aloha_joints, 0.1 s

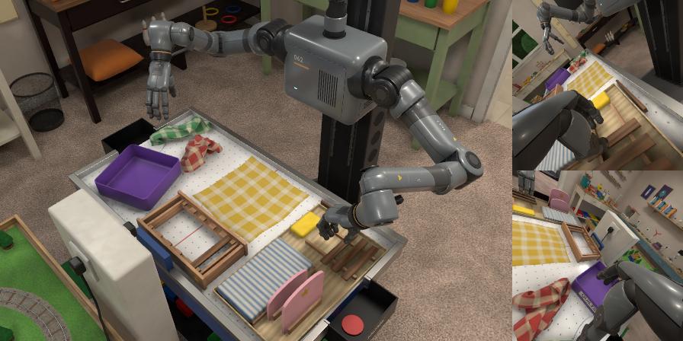R joints -3 64 27 132 86 -87 0, 451 -338 195, -1 1 -100, 83 56 0, 96, tips 17 -13 122, 29 106 123, 6 107 125, -18 107 121. L joints 1 61 11 117 103 -97 -62, 422 334 74, 1 0 -100, 3 100 1, 25, tips 17 -26 123, 25 -67 124, 6 -68 124, -14 -68 121. Torso joints 511. Base. Camera 1115 751 1070, -50 -52 -69, -70 72 -4
[0.010, 1.068, 0.199, 2.050, 1.792, -1.692, -1.085, 0.26, 0.017, -0.026, 0.123, 0.025, -0.067, 0.124, 0.006, -0.068, 0.124, -0.014, -0.068, 0.121, -0.045, 1.125, 0.468, 2.302, 1.503, -1.522, -0.007, 1.00, 0.017, -0.013, 0.122, 0.029, 0.106, 0.123, 0.006, 0.107, 0.125, -0.018, 0.107, 0.121, 0.511, 0.000, 0.000, 0.000]

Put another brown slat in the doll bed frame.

[-0.022, 1.064, 0.170, 2.035, 1.766, -1.658, -1.132, 0.26, 0.017, -0.026, 0.123, 0.025, -0.067, 0.124, 0.006, -0.068, 0.124, -0.014, -0.068, 0.121, -0.047, 1.124, 0.467, 2.304, 1.501, -1.520, -0.008, 1.00, 0.017, -0.013, 0.122, 0.029, 0.106, 0.124, 0.006, 0.107, 0.125, -0.018, 0.107, 0.121, 0.512, 0.000, 0.000, 0.000]
